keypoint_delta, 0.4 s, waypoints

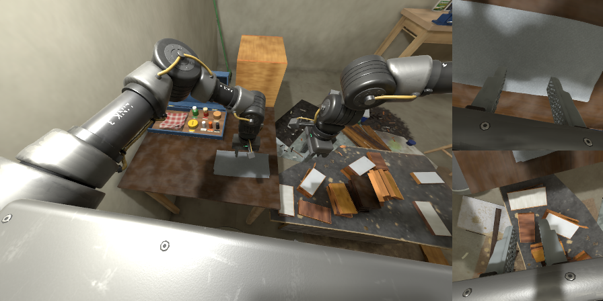R 286 465 294, 0 100 0, 13 0 99, 29. L 81 594 374, -1 100 0, -99 -1 14, 53. Head 8 56. Camera 677, 0 83 56, 100 0 0

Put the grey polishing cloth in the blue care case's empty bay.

L500571501499500498499500500
